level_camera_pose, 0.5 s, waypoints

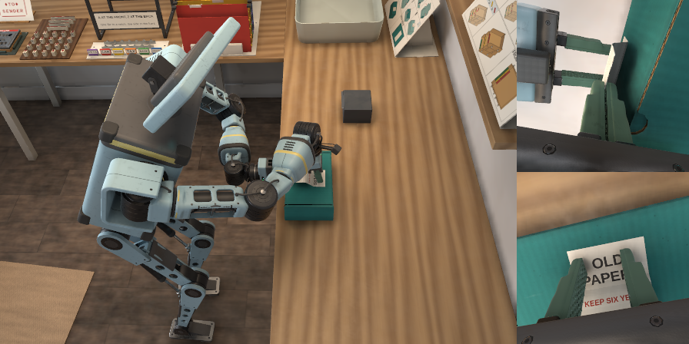R 117 1413 1222, 21 98 -2, -7 0 -100, 35. L 29 1406 1227, 100 -1 -7, 1 100 1, 0. Base. Camera 2265, -5 75 66, 100 7 0
R529853555521598498493500400035 L507851557600499493501600501000 B500500500

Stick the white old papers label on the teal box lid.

R529854555521598498494499400036 L507850557600499493501600501016
